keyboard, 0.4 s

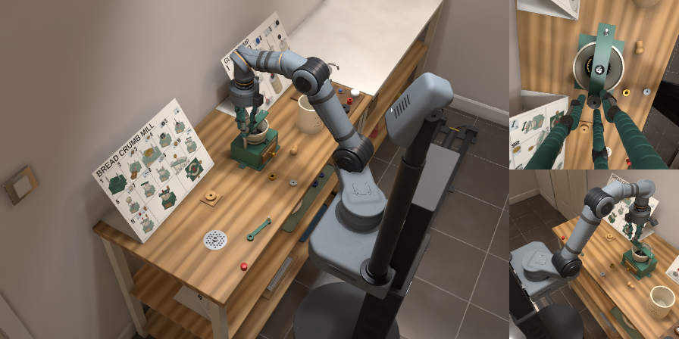R -34 1246 1335, 0 100 0, 94 0 34, 36. Base. Camera 1423, 0 74 67, 100 0 0

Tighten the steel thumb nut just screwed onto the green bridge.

> d1 x20
